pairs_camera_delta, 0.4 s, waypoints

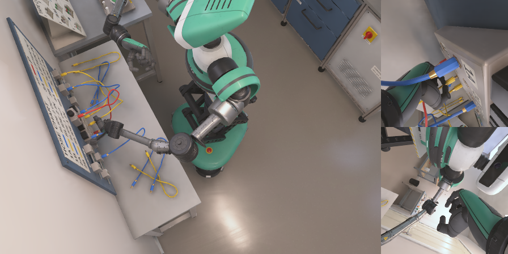R -190 -216 1161, 10 99 -7, 99 -10 2, 13, tips 18 27 107, 17 67 108, 6 43 75, -10 40 67, -21 39 59. L -454 -38 1415, -67 -60 43, -3 -56 -83, 0, tips 19 -36 106, 19 -52 107, 7 -45 63, -10 -43 56, -22 -42 51. Base. Camera 2209, -2 -36 -93

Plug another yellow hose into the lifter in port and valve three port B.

R: position x=+0 y=+0 z=+0 grip=-1 thumb thumb_x=+0 thumb_y=+0 thumb_z=+0 index index_x=+0 index_y=+0 index_z=+0 middle middle_x=+0 middle_y=+0 middle_z=+0 ring ring_x=+0 ring_y=+0 ring_z=+0 little little_x=+0 little_y=+0 little_z=-1 | L: position x=-10 y=+9 z=-5 rotation rx=+0.0 ry=-0.1 rz=+0.0 thumb thumb_x=+2 thumb_y=-23 thumb_z=-15 index index_x=+5 index_y=+20 index_z=-15 middle middle_x=+0 middle_y=+0 middle_z=+0 ring ring_x=+0 ring_y=+0 ring_z=+0 little little_x=+1 little_y=+1 little_z=+1 | base forward=+0 left=+0 turn_left=+0.0
